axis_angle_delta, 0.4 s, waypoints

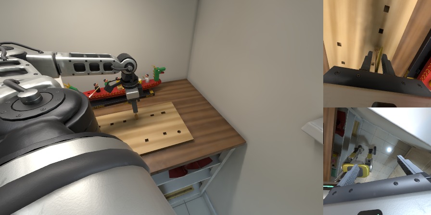R 280 -210 405, 0 0 -100, 30 -95 0, 110. L 267 487 91, 0 -1 -100, 35 94 -1, 28. Base. Head 52 42. Camera 92 66 481, 46 59 -66, 78 -62 0

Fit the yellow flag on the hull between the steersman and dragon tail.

right position: 0.0 0.0 0.0
left position: 0.0 0.0 -0.3; rotation: 0.06 -1.00 0.06 0.1; gripper: 0.0
base: 0.0 0.0 0.0
